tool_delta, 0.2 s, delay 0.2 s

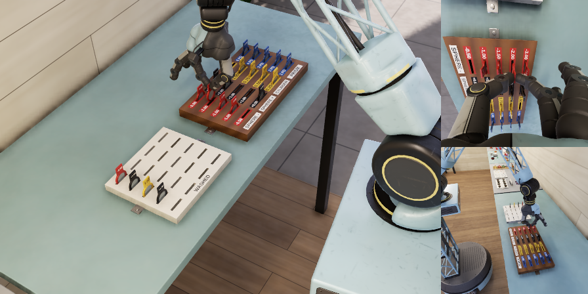R -64 902 1207, -9 99 6, -84 -10 53, 0, tips 0 -11 175, 30 95 176, 0 10 177, -30 97 176. Camera 996, -3 69 73, 100 4 0

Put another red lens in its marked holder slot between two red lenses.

R500500506500500500500t500508497i500500500m500486494r500500500
